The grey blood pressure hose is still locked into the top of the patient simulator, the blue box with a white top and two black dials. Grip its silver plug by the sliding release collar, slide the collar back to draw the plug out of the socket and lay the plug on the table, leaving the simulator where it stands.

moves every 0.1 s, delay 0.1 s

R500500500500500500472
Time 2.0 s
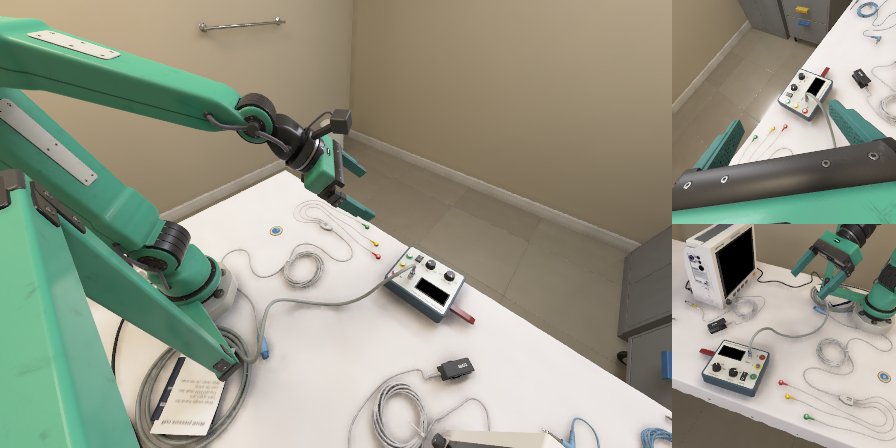C546 R514571336575566511506510401110

R504509500
R511523500500500500460
R519540500500501499460
R526553500500501499460
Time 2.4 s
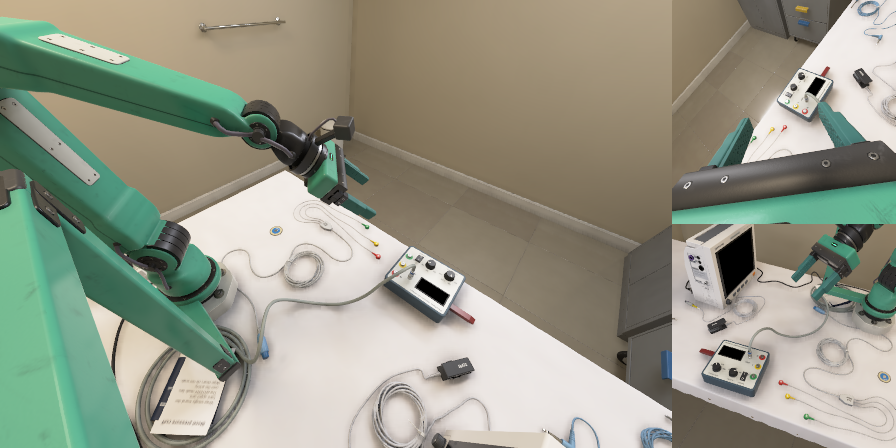C546 R516575336575566511506510401074

R529560499501501498475
R530563499501502498490
R528562498
R526559497501502497500
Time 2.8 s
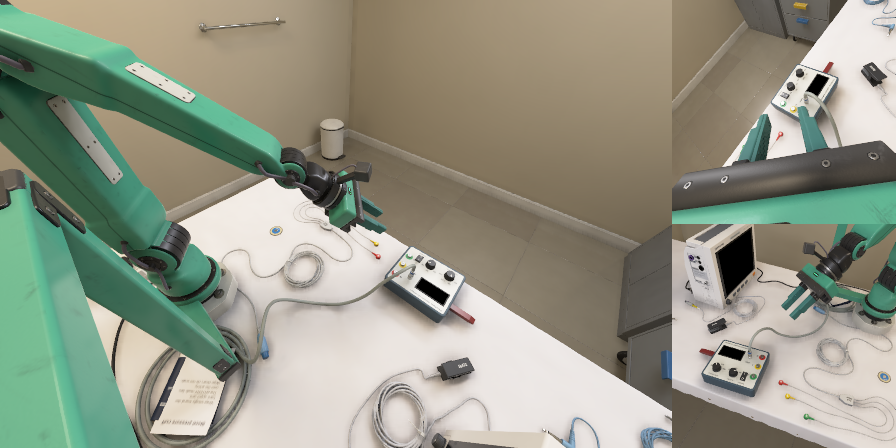C546 R525593336576564510504510401036

R523554496
R520549495500502496500
R517544495500502496500
R514539494500502496500
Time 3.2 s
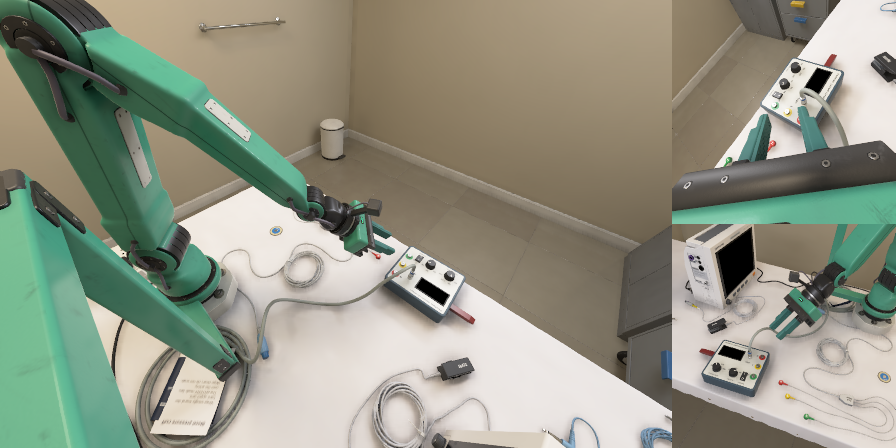C546 R533610335578562509503511401036

R510530495500501496500
hold
hold
hold
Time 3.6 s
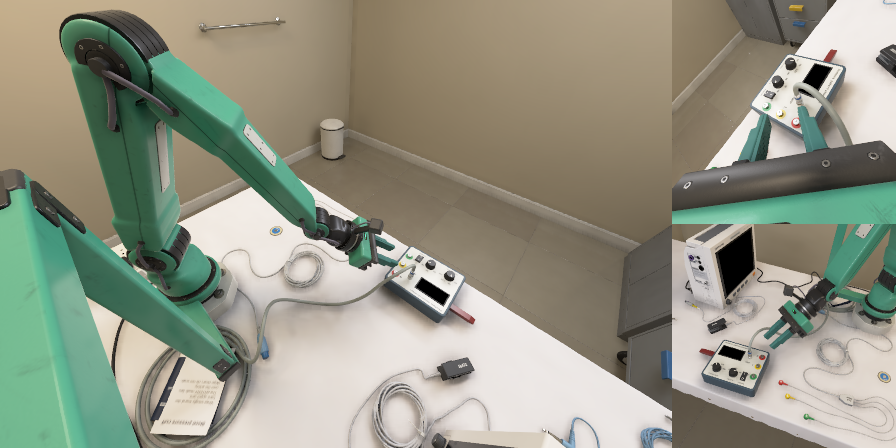C546 R536619334580559508502511401036

hold
hold
R508507496501501498496
R516513492501502495494
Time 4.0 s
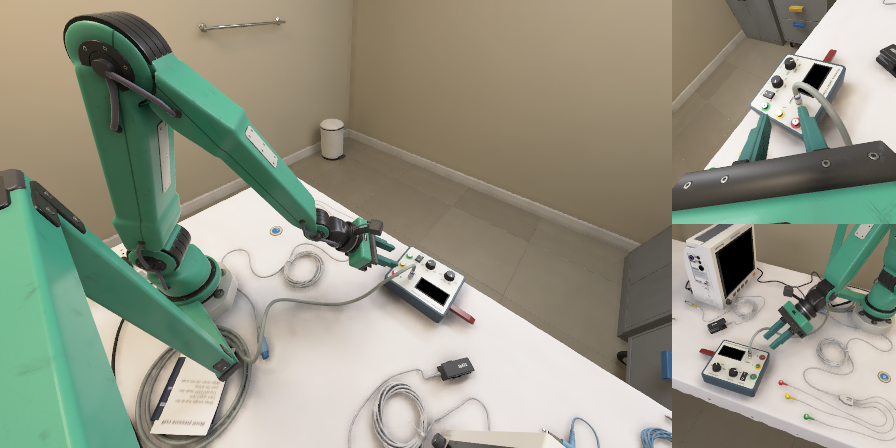C546 R536620333581559508502511401036

R523518490501503493500
R527520490501503492497
R529520491501502492500
R530520493500502492497
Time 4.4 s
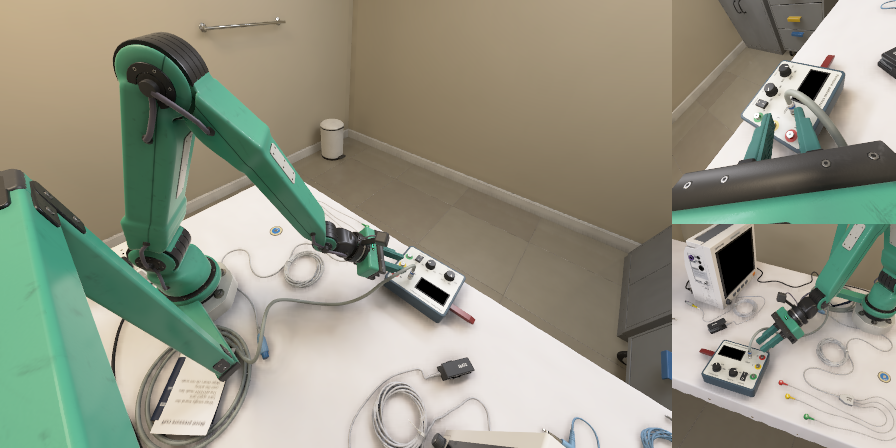C546 R543625331585553506500512401027

R530519495500501493500
R528517497500501494500
R526515498500501495500
R523513499500500497496
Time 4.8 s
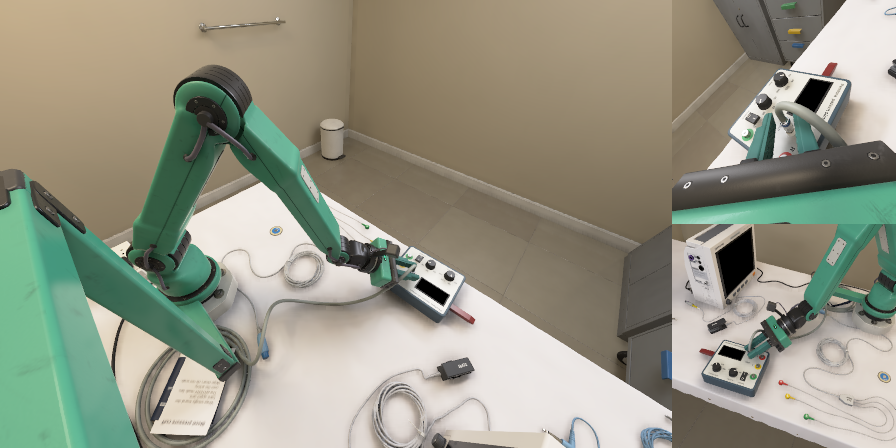C546 R552631329589546505500512401024

R519510500500500498500
R515508501
hold
R505503501
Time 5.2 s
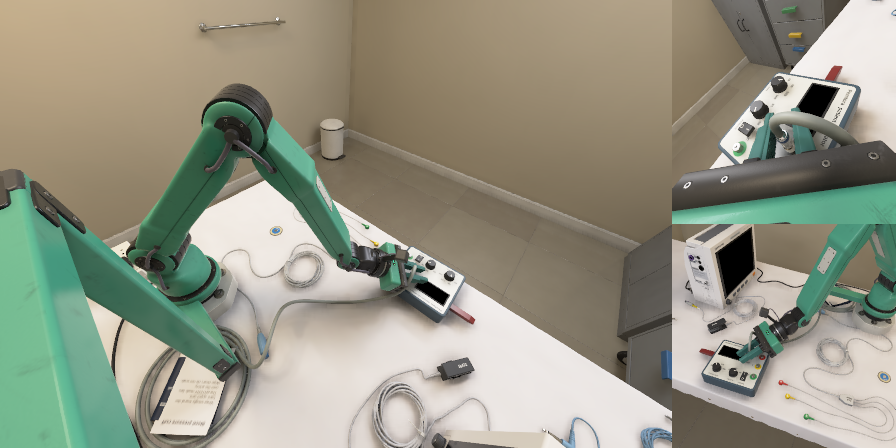C546 R558634329590544505500512401020

hold
R501500500500500500480
R500500500
hold
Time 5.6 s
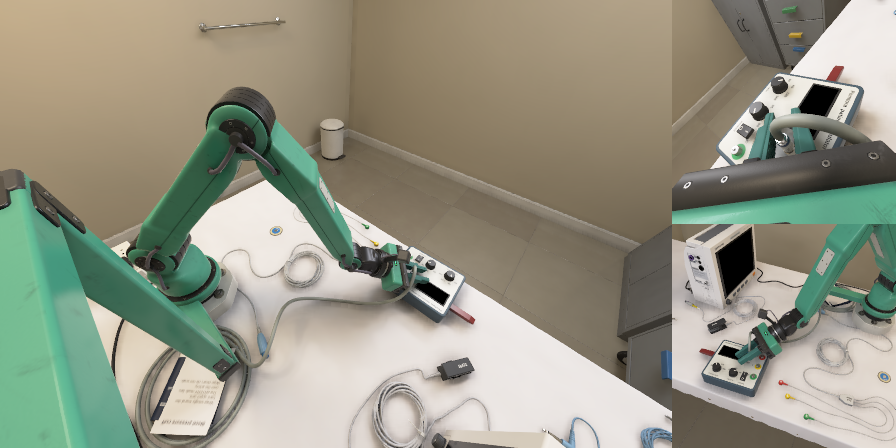C546 R559635329590544505500512401013

hold
hold
hold
hold
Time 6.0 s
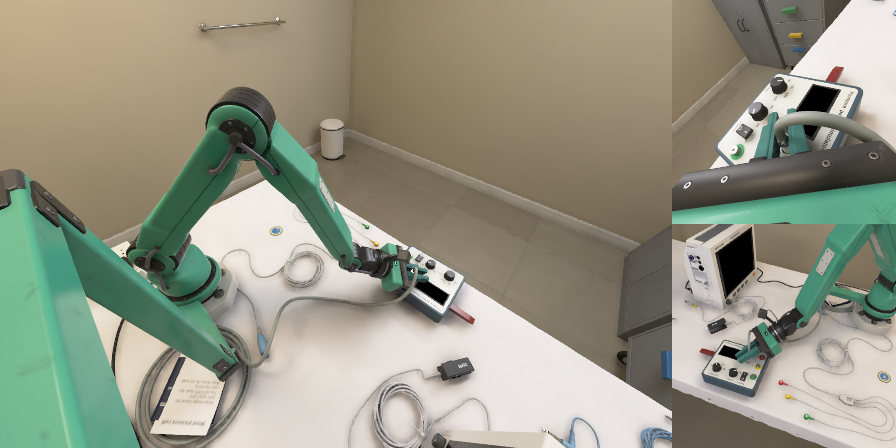C546 R559635329590544505500512401011

R498502501
R497504502501500501500
R495506502500500504500
R494508503500500507500
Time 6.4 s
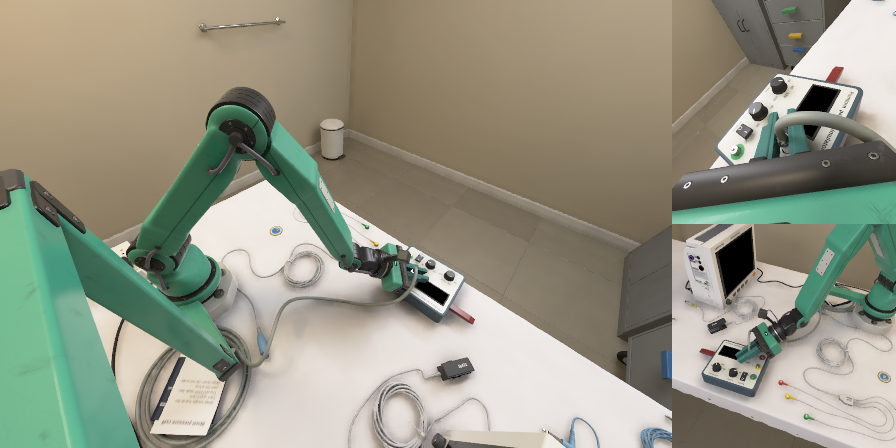C546 R559635329590544505500512401011

R493509503500500511500
R492510503500500513500
R491511503500500514500
R491511503500500515500
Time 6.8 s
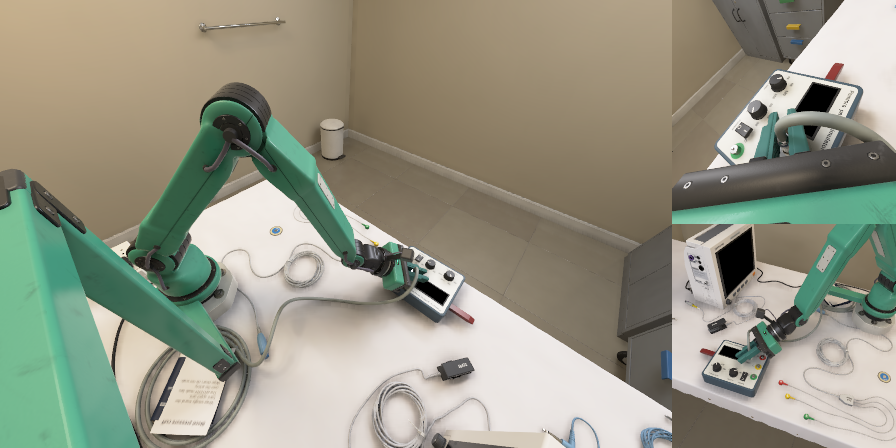C546 R559635329586550505499511401011

R490512503501500517500
R489512503501501518500
R488512503501501519500
R488512503501501520500
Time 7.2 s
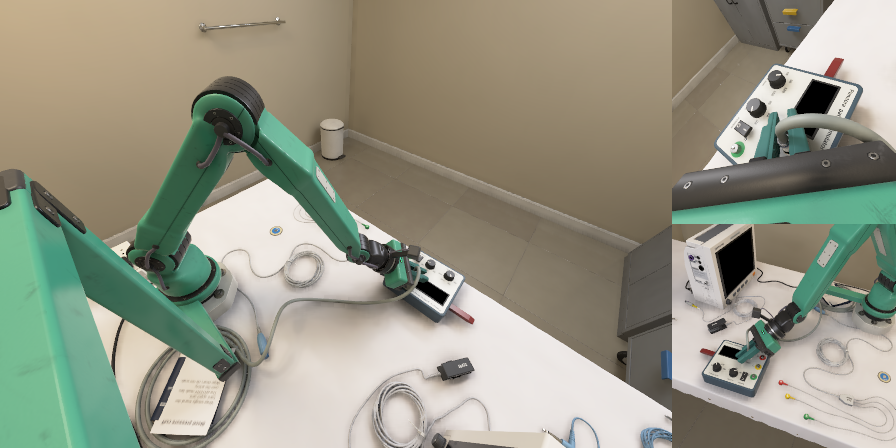C546 R559635329581558505499510400011

R488512503501501520500
R488512503501501520500
R488512503501501520500
R489511503501501521500
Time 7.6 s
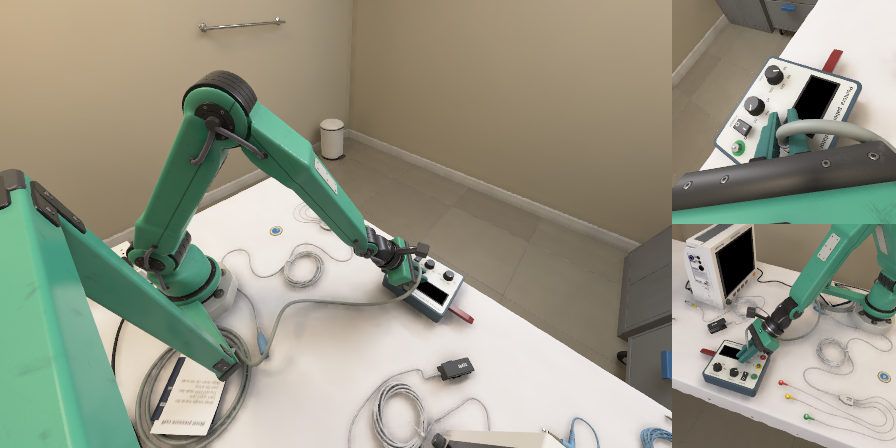C546 R558635329573568504498509400011

R489511503500501520500
R489511503500501520500
hold
R490510503501501512500
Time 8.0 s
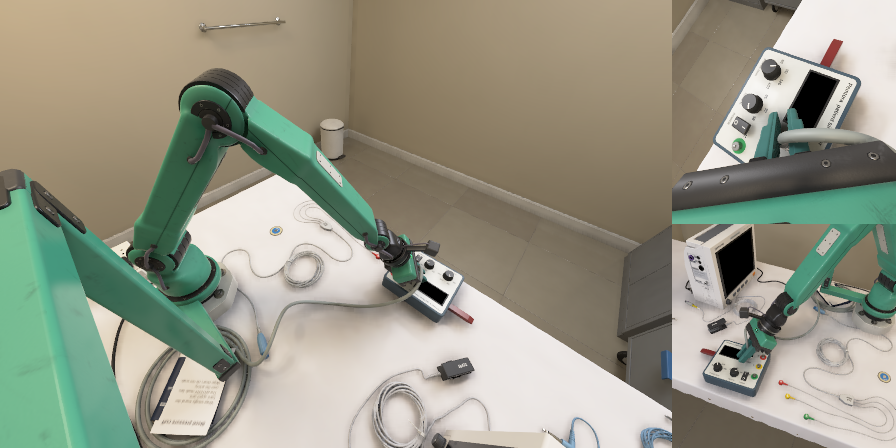C546 R557636329563578504496507400011

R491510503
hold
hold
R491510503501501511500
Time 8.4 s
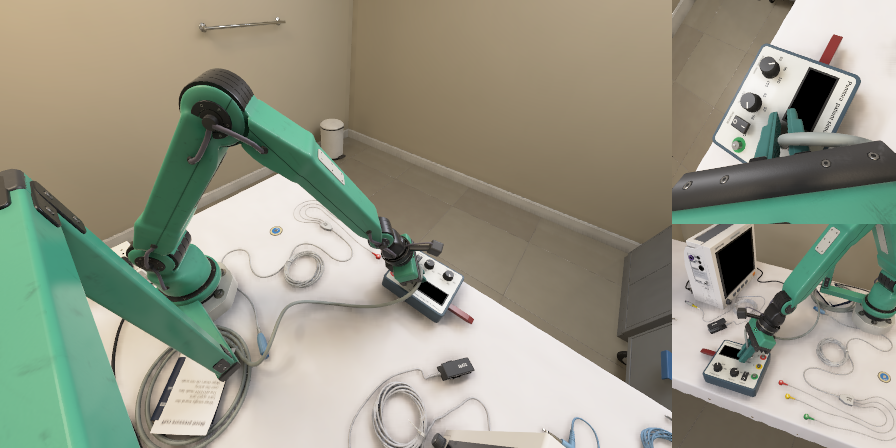C546 R557636329560580503496507400011

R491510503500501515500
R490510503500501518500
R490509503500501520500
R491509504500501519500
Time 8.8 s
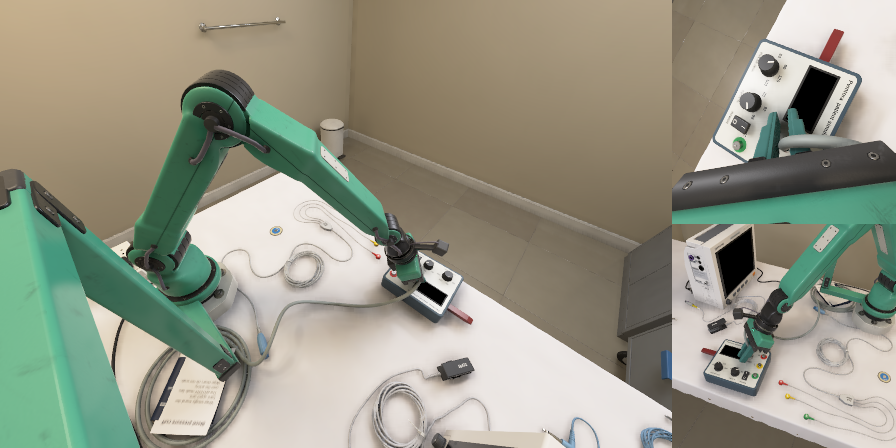C546 R556636329551586503495506400012

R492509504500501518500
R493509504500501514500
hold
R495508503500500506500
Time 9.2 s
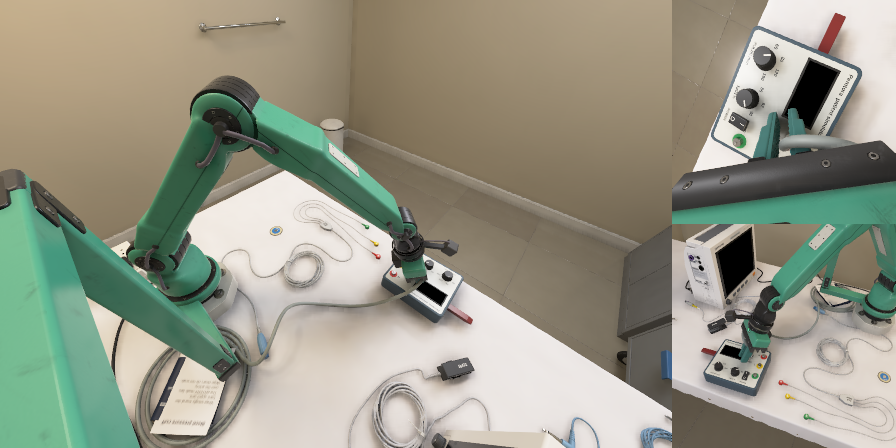C546 R555636329539592502493505400013

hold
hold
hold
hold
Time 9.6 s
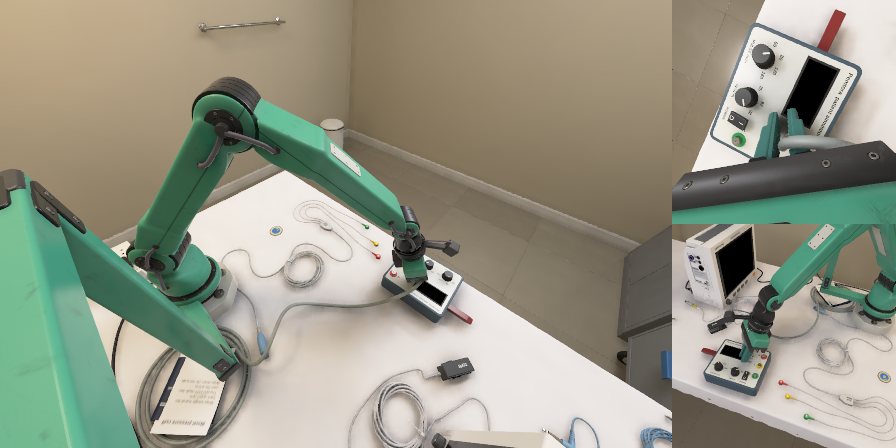C546 R555636329538593502493505400011

hold
R498503502500500502509
R500499501500501501500
R501498500501501495500
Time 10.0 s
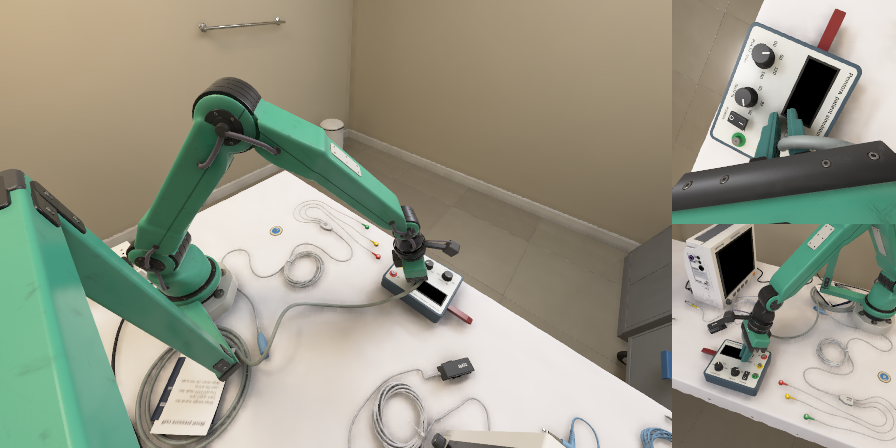C546 R555636329537593502494505400013

R504497499501501488500
R505497500501500482500
R505497501501500479500
R504498501501500478500
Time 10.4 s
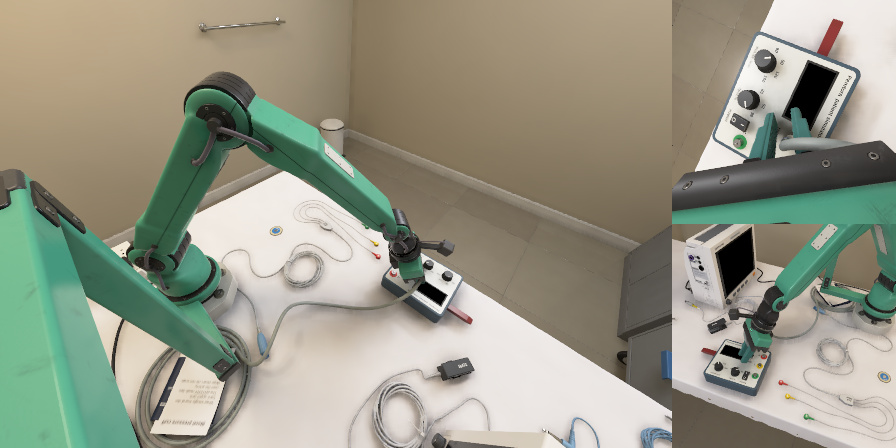C546 R556636329549587503493507400020

R503498501501500477500
R503498501501500477500
R503498501501500477500
R503499501501500477500
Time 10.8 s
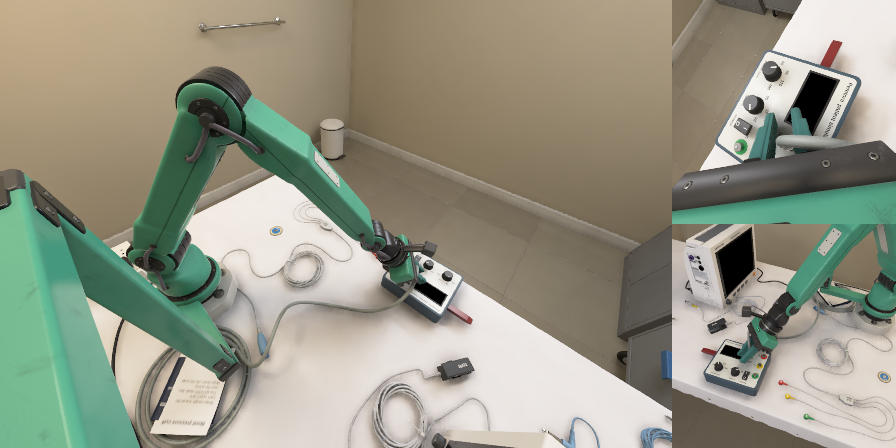C546 R557635329571571504496510401020

R502499501501500477500
R502499501501500477500
R501499501501500478500
R501499500501500484500
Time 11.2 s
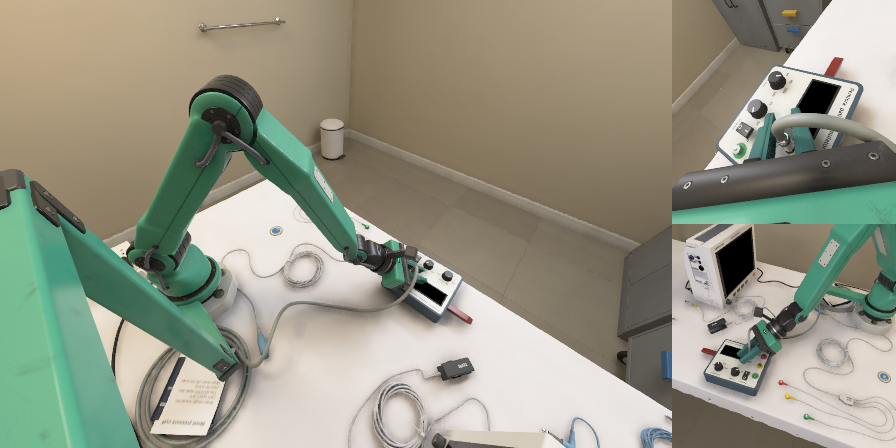C546 R558635329586551505499512401020

hold
hold
R500500500500500499480
hold
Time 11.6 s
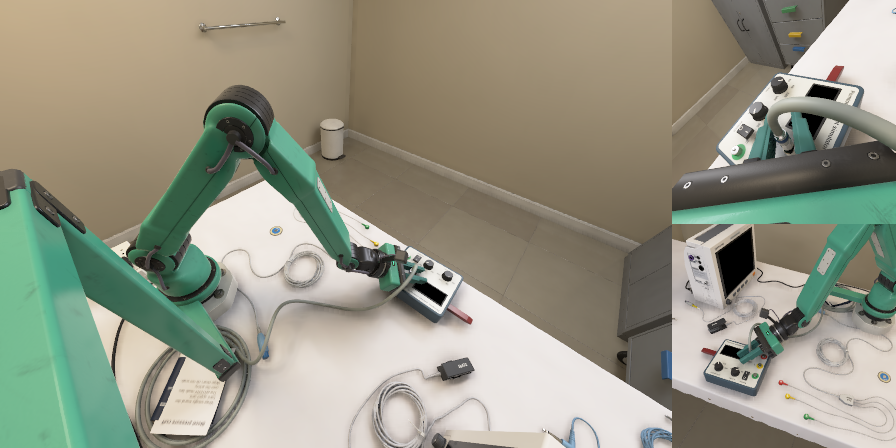C546 R558635329590544505500512401020

hold
hold
hold
hold
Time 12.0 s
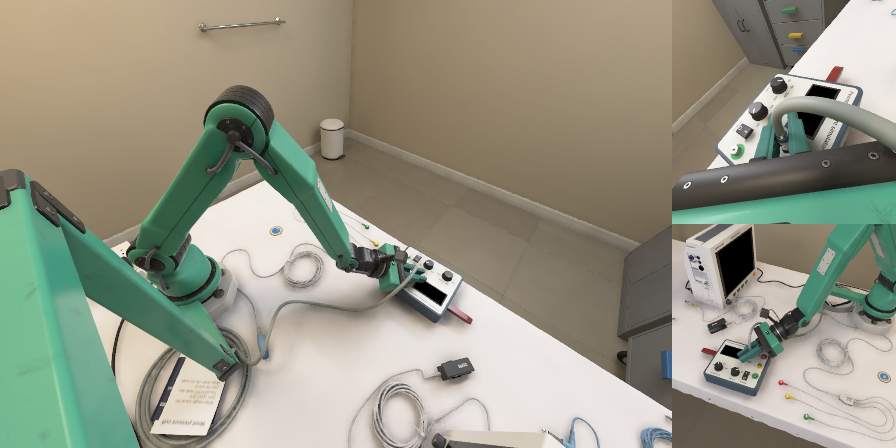C546 R558635329590544505500512401011

hold
hold
hold
hold
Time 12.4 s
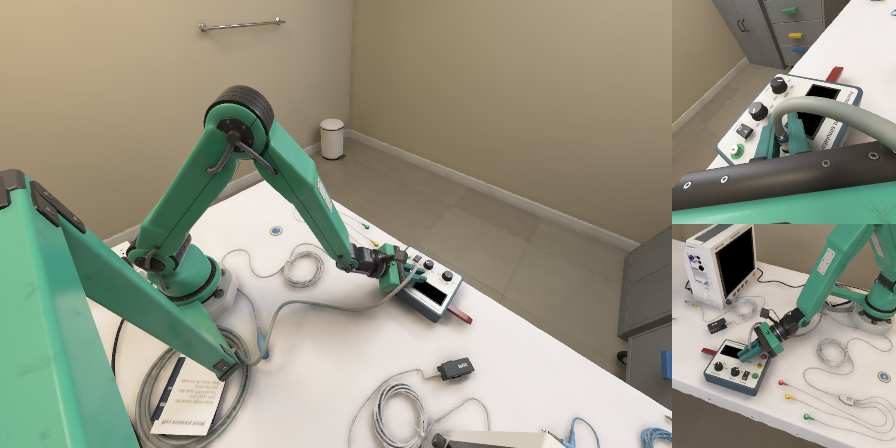C546 R558635329590544505500512401011

R499502502
R497504502501500501500
R496506503501500504500
R495508503500500508500
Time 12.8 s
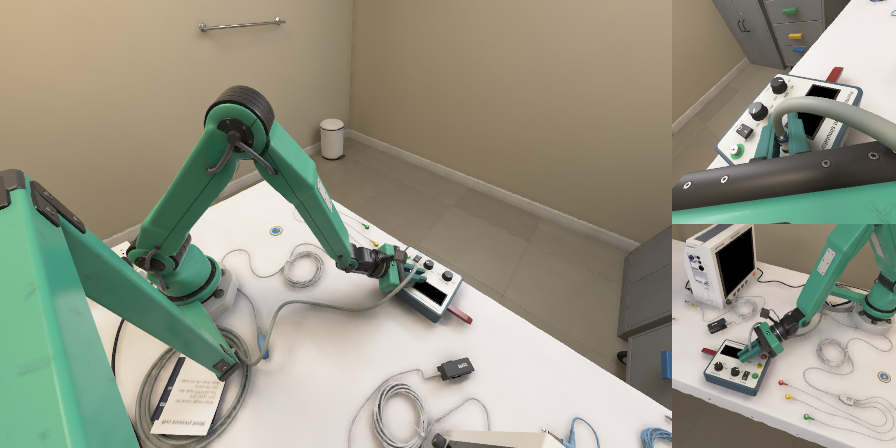C546 R558634329590544505500512401011

R494509504500500511500
R493510503500500513500
R492511503501500514500
R491511503501500516500
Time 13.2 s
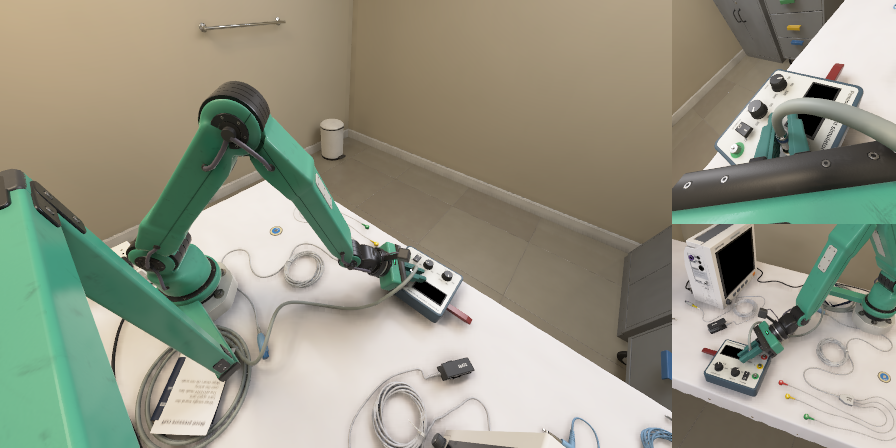C546 R557635329587550505500511401011

R490512503501501517500
R490512503501501518500
R489512503501501519500
R488512503501501520500
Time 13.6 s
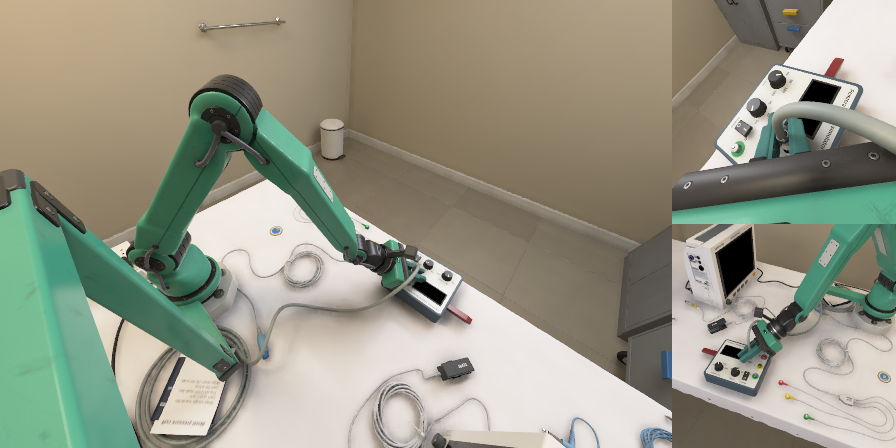C546 R557635329582558505499510400011

R488512503501501521500
R488512503501501521500
R488512503501501520500
R490511503501501519500
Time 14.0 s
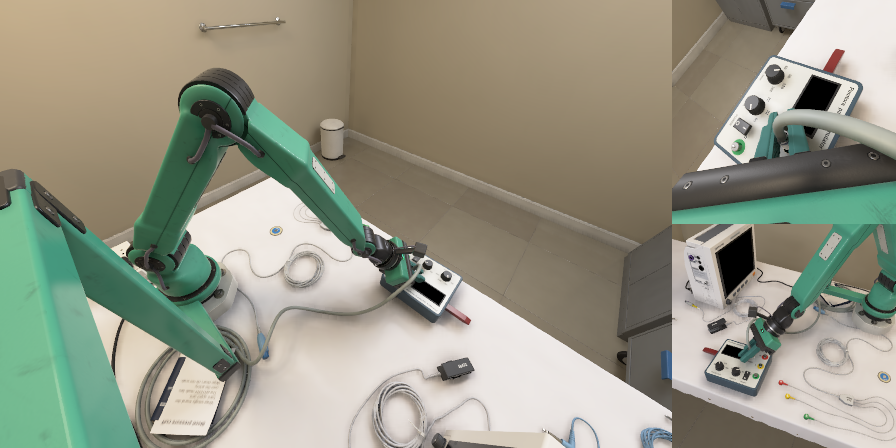C546 R556635329572569504497509400011

R490511503500501518500
R491511502500500516500
R492510502500500512500
R493510502
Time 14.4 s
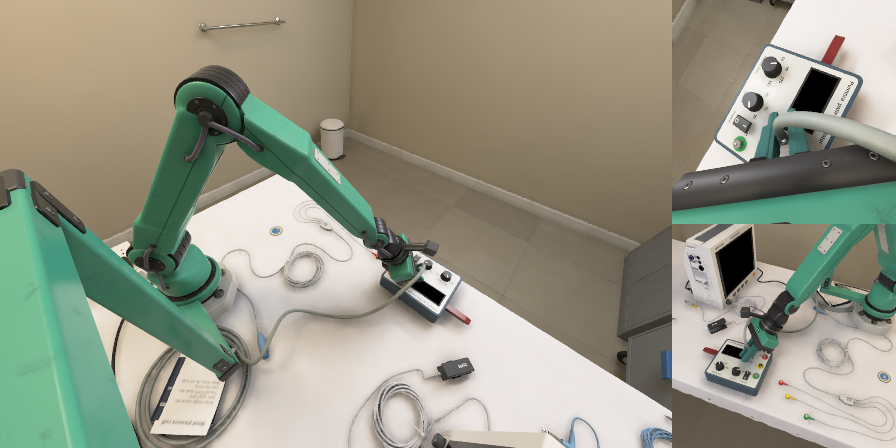C546 R555636329561579504495508400011

hold
hold
R494510502500500504500
hold
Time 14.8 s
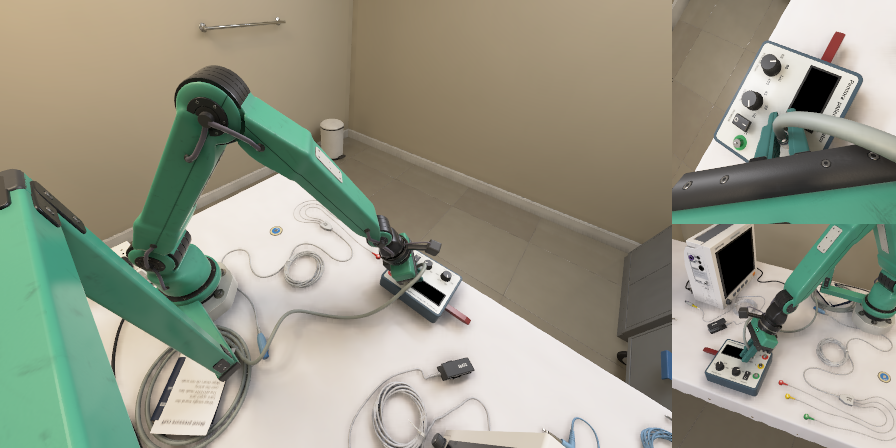C546 R555636329559581504495508400011

hold
R495503502500500501500
R496497502500500499500
R497488502501500497500
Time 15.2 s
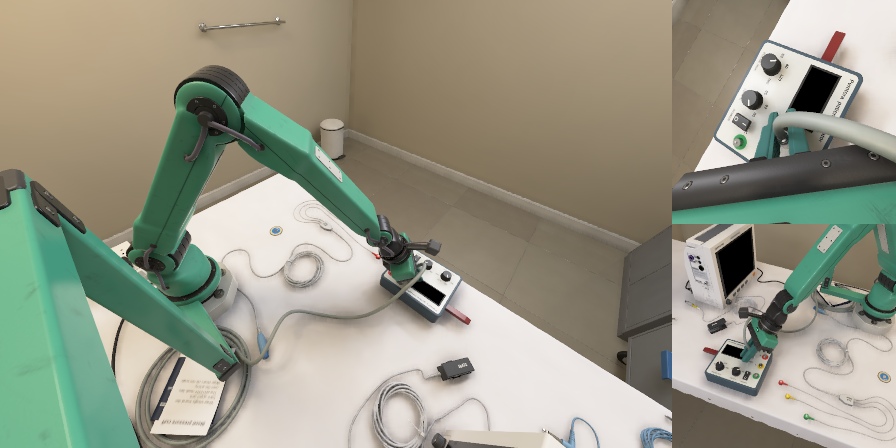C546 R554636329558581504495508400011

R497479501501500494500
R490474502501500492500
R478476504500499492500
R464483507500498493500
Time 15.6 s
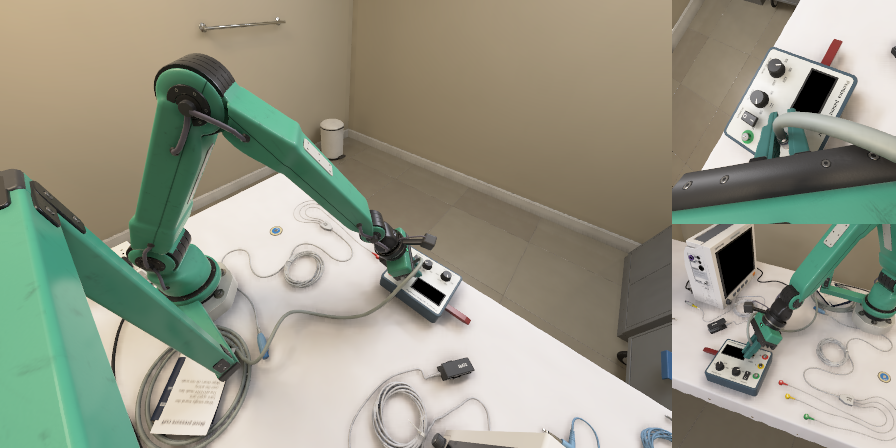C546 R552630330563578504496509400011

R455490509500497494500
R449498511500497495500
R446504512501497495500
R447511512501496495500
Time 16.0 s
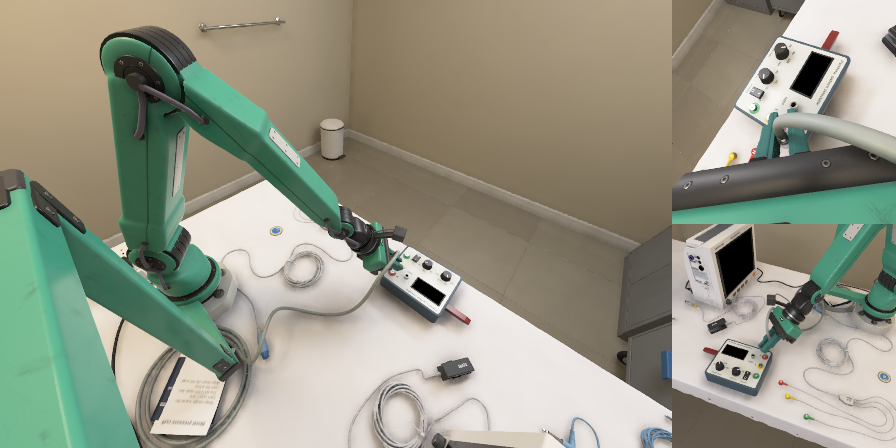C546 R539627333568573506499509400011

R449516511501496496500
R454521510500496496500
R459524509500496497500
R467526507500497497500
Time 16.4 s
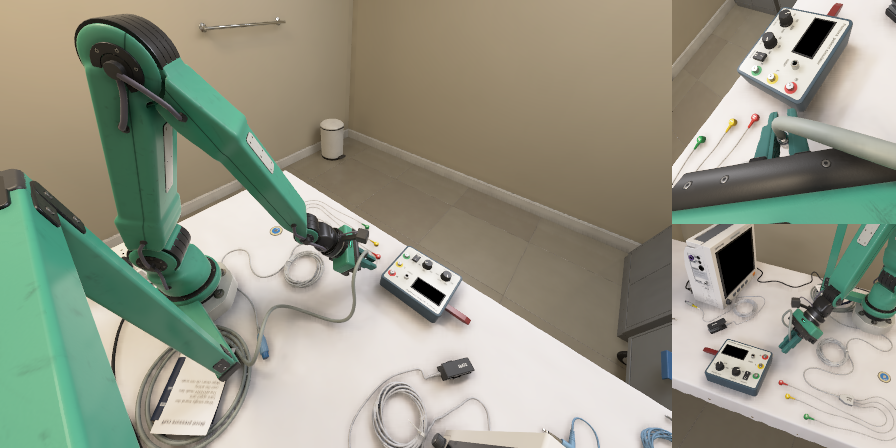C546 R523632336571569510504510401011

R474528506501498498500
R482527504
R488526503500499499500
R493522502
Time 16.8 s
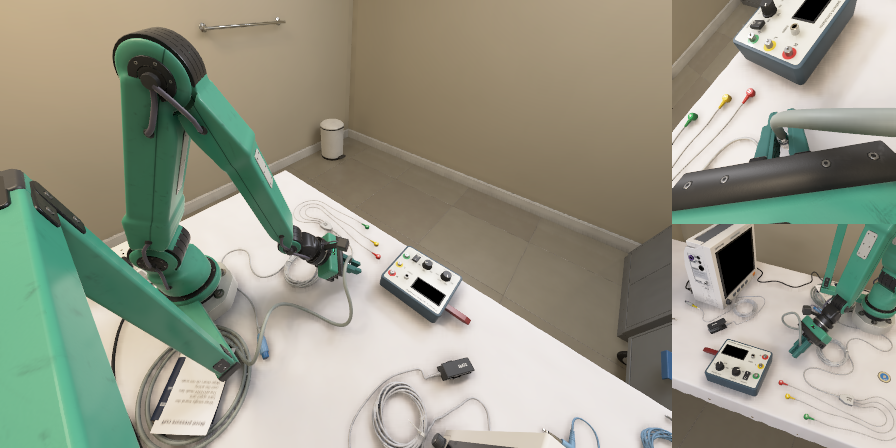C546 R515640338573568512506510401011

R496517501500499499500
R498511500
hold
hold
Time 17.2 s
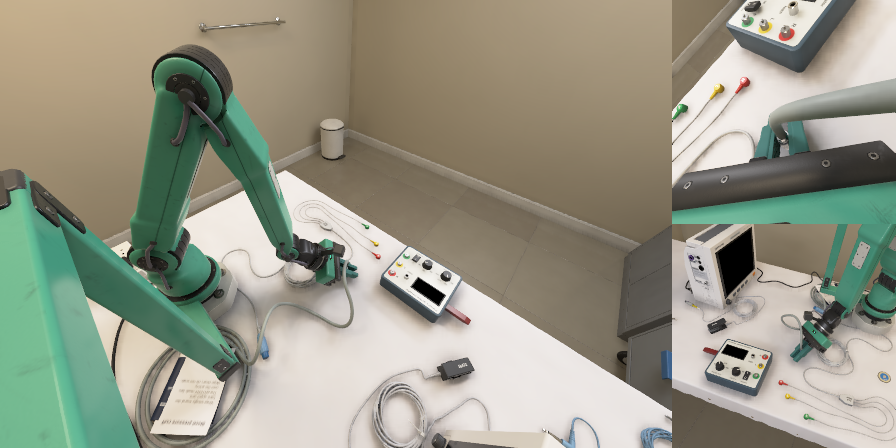C546 R513646338573567512507510401011

hold
hold
R501500500500500500519
hold
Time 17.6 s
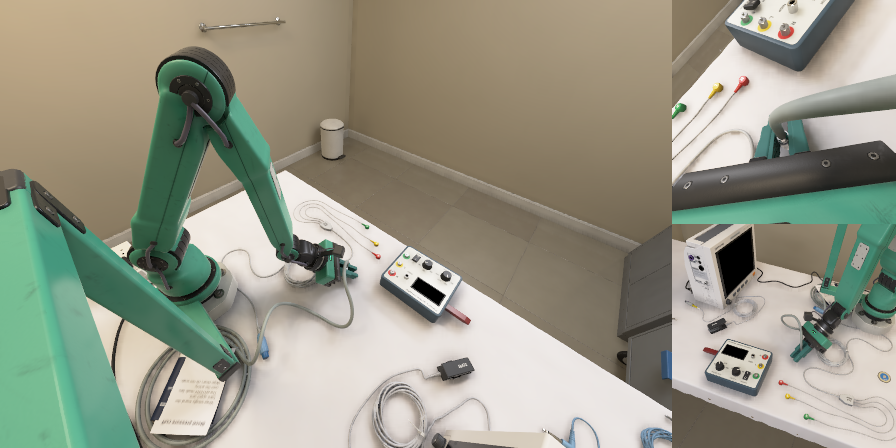C546 R513646338573567512507510401011

hold
R500500500
R495500501500500503500
R488500502499499510500
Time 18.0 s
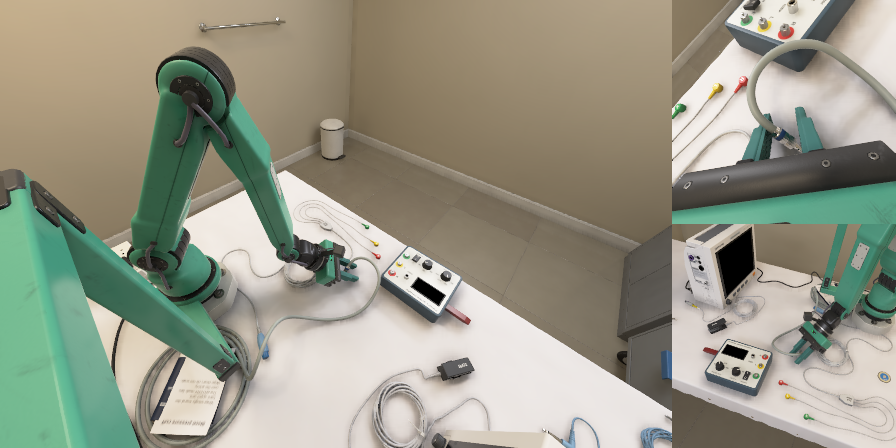C546 R514646338573567512507510401030

R480498504498498515500
R475497505497497518500
R471495507497497519500
R470492508496496518500
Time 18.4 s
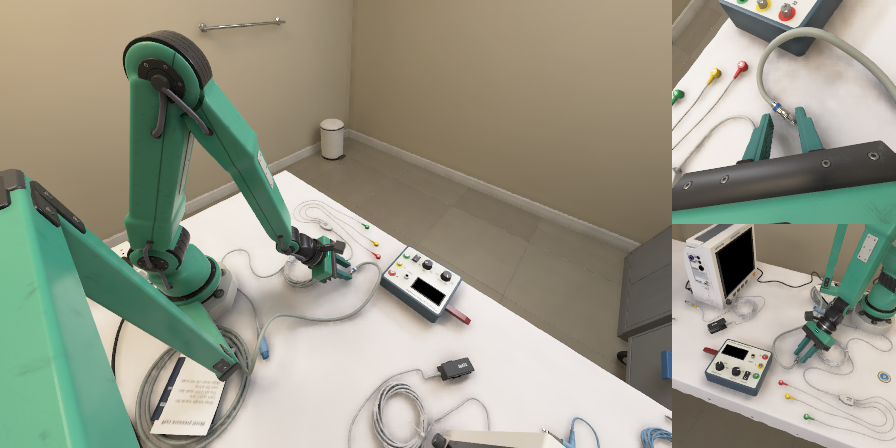C546 R508645339562577512508509401030

R469484511497495517500
R469474513497494515500
R473464514497494511500
R479457512499495506500
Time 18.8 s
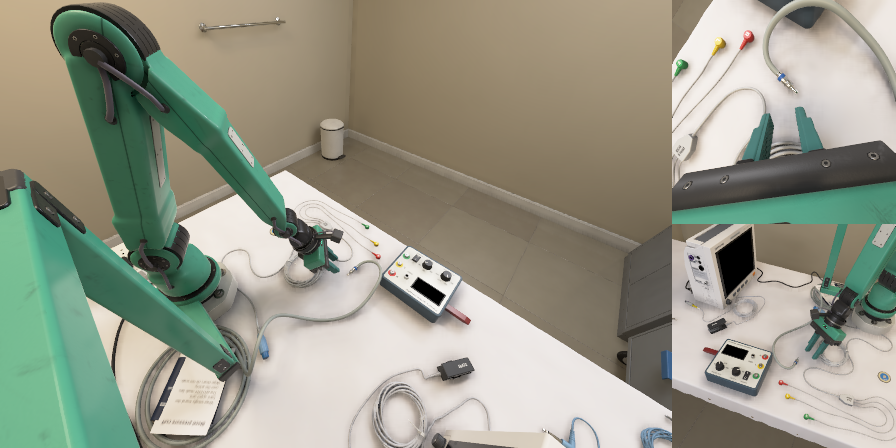C546 R498640342547588511512507401030

R487455509500496501500
R493455506501498498500
R497464504501499497500
R499477503
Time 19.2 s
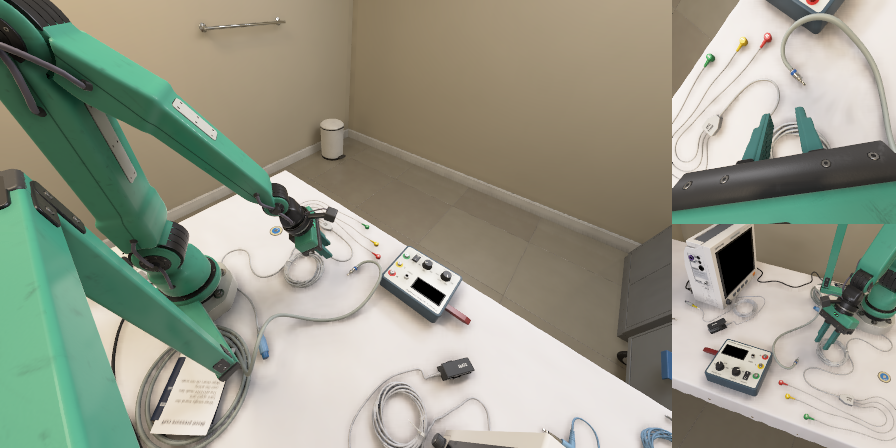C546 R494626345545588513515507401030

R500489501
hold
hold
hold
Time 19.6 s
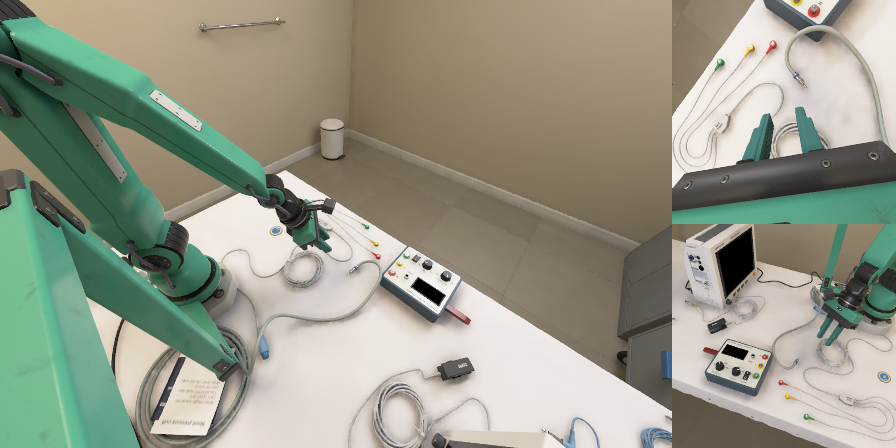C546 R494622345546588513516507401030

hold
hold
hold
hold
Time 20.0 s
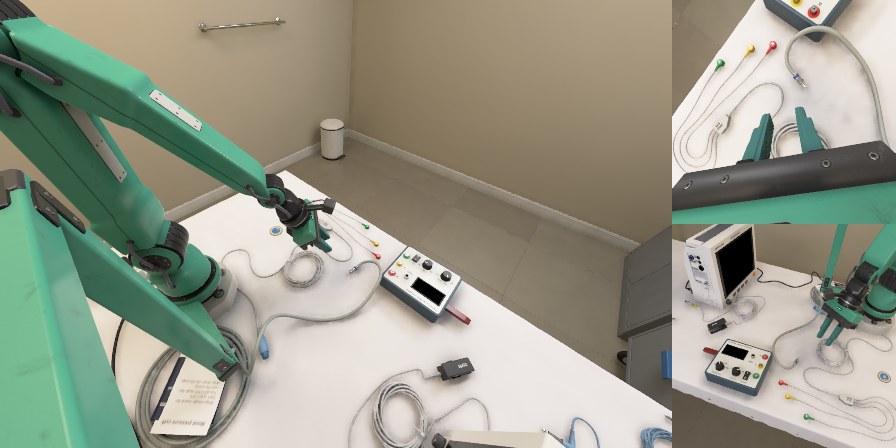C546 R494622345546588513516507401030

hold
hold
hold
hold
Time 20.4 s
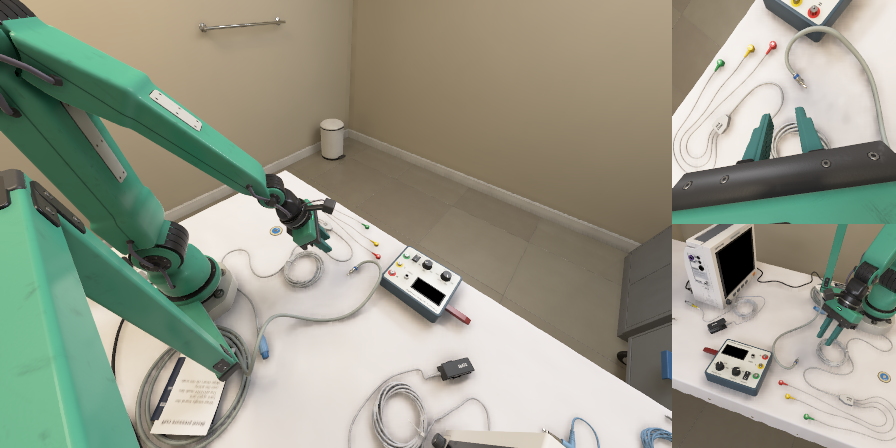C546 R494622345546588513516507401030

hold
hold
hold
hold
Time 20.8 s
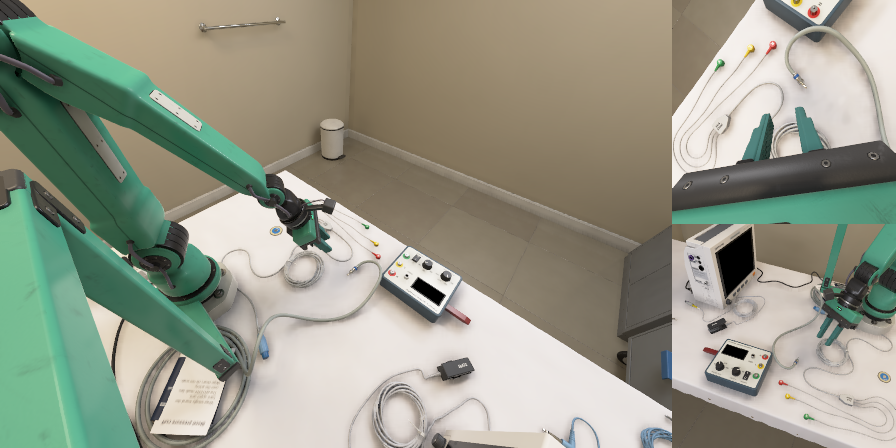C546 R494622345546588513516507401030

hold
hold
hold
hold
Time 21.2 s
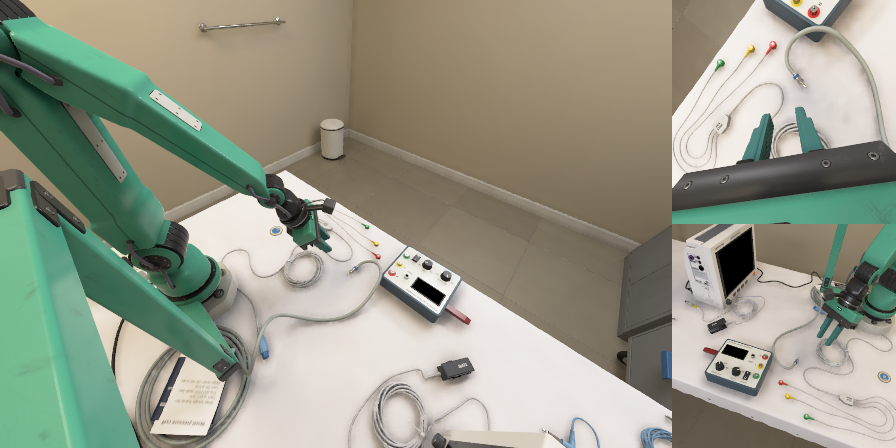C546 R494622345546588513516507401030

done
